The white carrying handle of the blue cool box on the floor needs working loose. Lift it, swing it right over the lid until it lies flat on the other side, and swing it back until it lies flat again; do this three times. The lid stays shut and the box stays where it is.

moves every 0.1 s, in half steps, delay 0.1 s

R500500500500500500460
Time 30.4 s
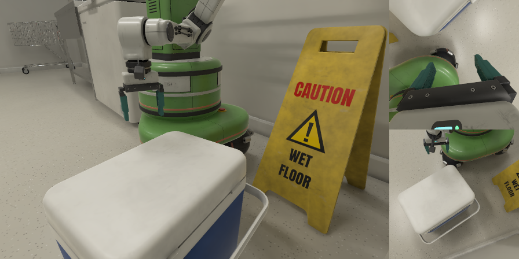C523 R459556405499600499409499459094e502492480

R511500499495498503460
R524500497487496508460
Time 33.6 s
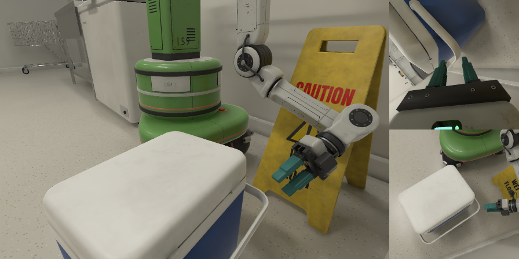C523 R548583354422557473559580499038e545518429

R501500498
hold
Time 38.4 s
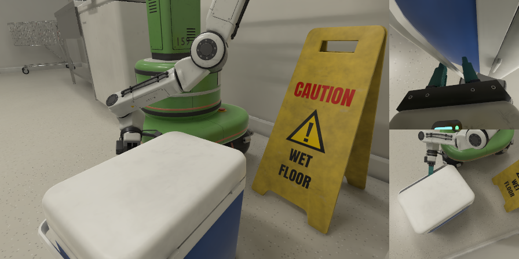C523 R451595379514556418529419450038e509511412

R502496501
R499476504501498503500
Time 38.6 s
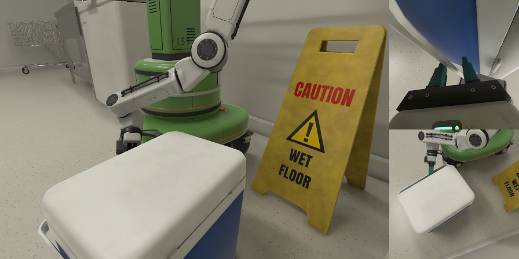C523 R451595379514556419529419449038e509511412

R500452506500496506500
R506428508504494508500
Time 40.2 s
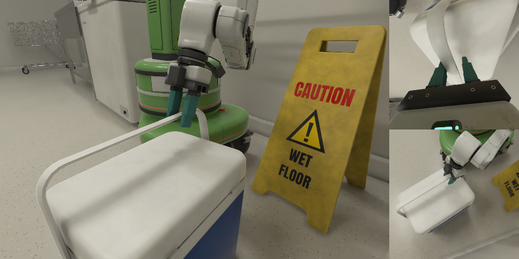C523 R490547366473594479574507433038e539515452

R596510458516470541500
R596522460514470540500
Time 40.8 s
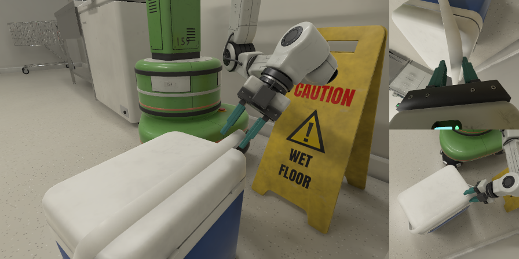C523 R522555353436574481575555463038e538517443

R566588473514476534500
R549602480516476528500
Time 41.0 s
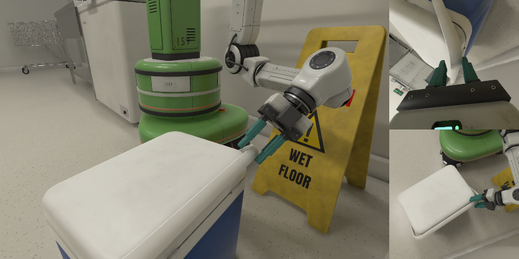C523 R528561350430568479571564470038e538517440

R532610487516476522500
R516608497516478516500
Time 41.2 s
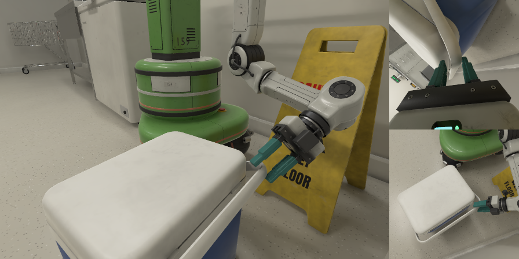C523 R534572348424561476565573480038e541518434

R505596504516482510500
R498574506513488504500
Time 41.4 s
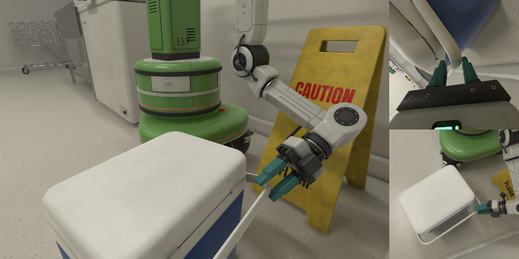C523 R536583347422557473561579489038e543518430

R494550506509492503500
R494528504506496502500
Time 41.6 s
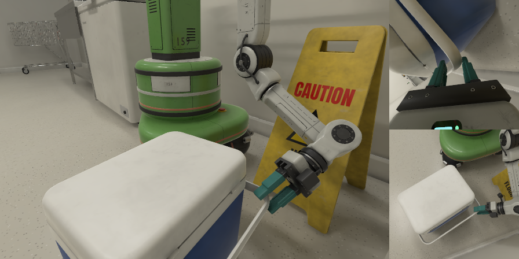C523 R536591348422556472559581496038e544518427

R497512503
hold
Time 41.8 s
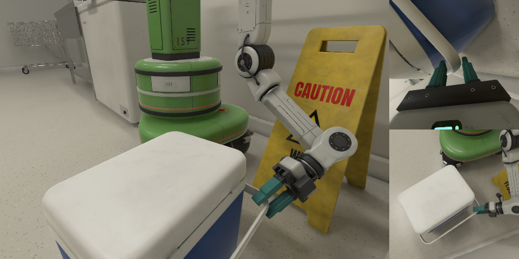C523 R535595348422555471558581499038e545518425

hold
R501476498497504497500
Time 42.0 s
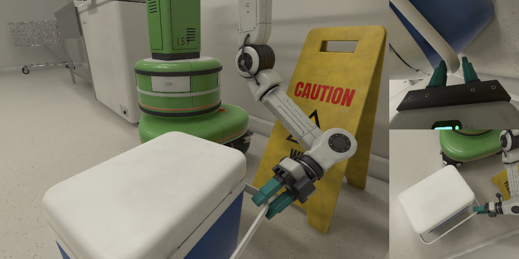C523 R535595348422556471558581499038e545518425

R503450497492508493500
R501420496489514490500
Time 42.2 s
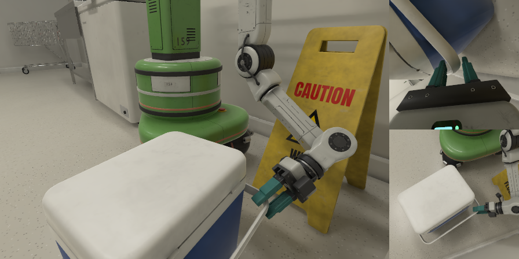C523 R535593348422556472559581498038e545518426

R492398499485520489500
R479386506482522484500
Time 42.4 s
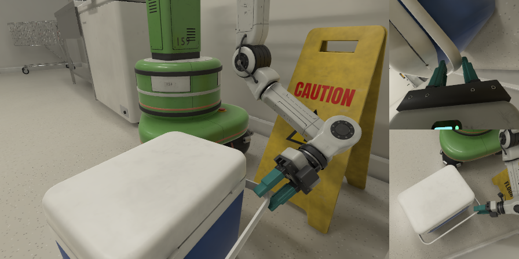C523 R536586348423558473562578492038e543518429

R466386512482524477500
R447398520484526472500
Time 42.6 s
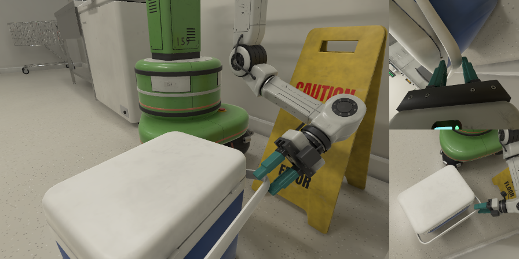C523 R534574348425561475565573482038e541518434

R432412526486526466500
R418426532487524464500
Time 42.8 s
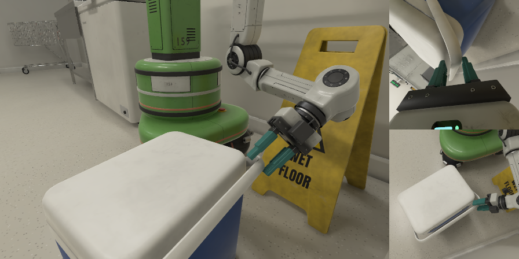C523 R529563350430568478571565472038e538518439

R412438536487524462500
R406454540487526462500
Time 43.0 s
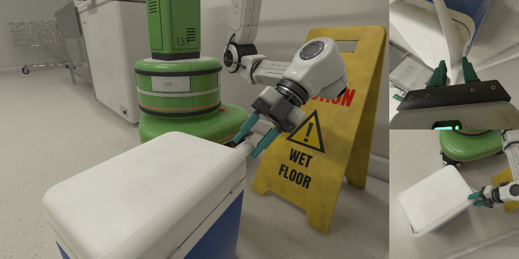C523 R521555353438576480576553463038e537517445

R406466540487528462500
R404478540485530461500
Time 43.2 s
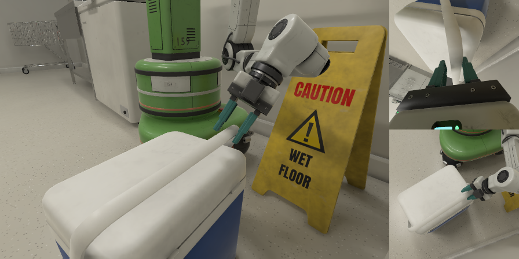C523 R511550357448583482579540454038e536516450

R404488540484530459500
R407500539480528458500
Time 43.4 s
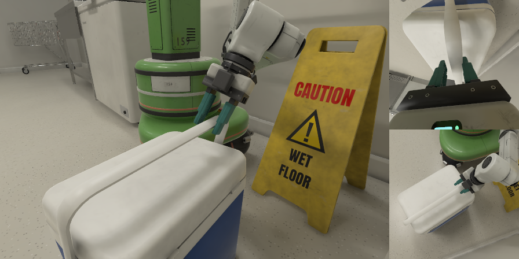C523 R502547362458589483578526443038e537515452

R408512537477526456500
R410518535472520457500
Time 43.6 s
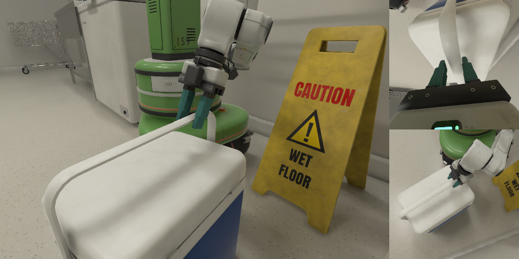C523 R489547367474594479573505432038e539515452

R414524537467516459500
R418532536462512462500e506506468
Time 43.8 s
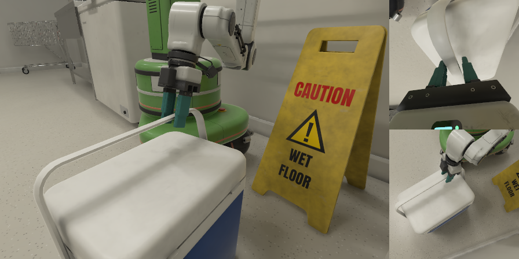C523 R482549370485595473569491428038e540516451

R421540535458510463500
R424550532454510466500
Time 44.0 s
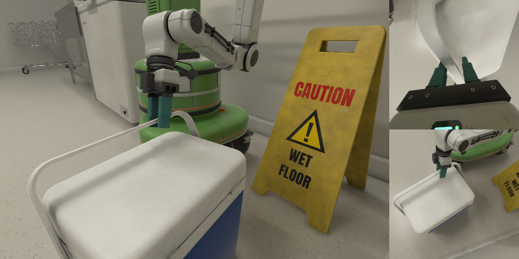C523 R473552373496592461563472428038e540516448

R429558529454512468500
R437572525456512473500
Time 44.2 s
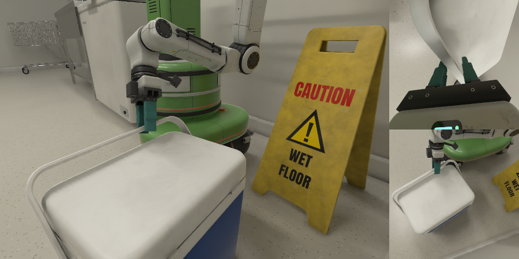C523 R465557377506584447556453432038e539517442

R445584520459514478500
R461592510468512481500
